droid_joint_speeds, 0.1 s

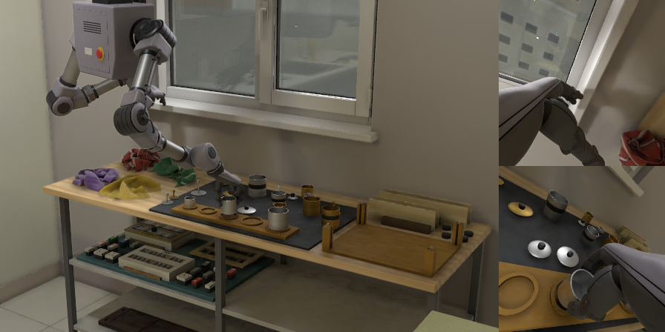R joints -48 26 108 -7 -26 40, 206 -398 83, 0 0 -100, 98 -18 0, 49, tips 15 15 124, 23 78 125, 5 79 125, -12 42 56, -28 40 51. L joints -22 24 139 155 72 -163, 380 337 285, 21 55 -81, -94 -10 -31, 96, tips 15 12 123, 26 -105 124, 5 -106 125, -16 -106 122, -40 -102 103. Torso joints 646. Base. Camera -1397 -2357 970, 63 72 -28, 76 -65 1

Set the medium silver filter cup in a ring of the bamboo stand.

[0.07, -0.08, -0.11, 0.03, 0.05, -0.11, 0.65, 0.000, 0.000, 0.000, 0.000, 0.000, 0.000, 0.000, 0.000, 0.000, 0.000, 0.000, 0.000, 0.000, 0.000, 0.000, 0.00, 0.01, 0.00, 0.00, 0.01, 0.01, 0.00, 0.000, 0.000, 0.000, 0.000, 0.000, 0.000, 0.000, 0.000, 0.000, 0.000, 0.000, 0.000, 0.000, 0.000, 0.000, 0.000, 0.000, 0.000, 0.00]
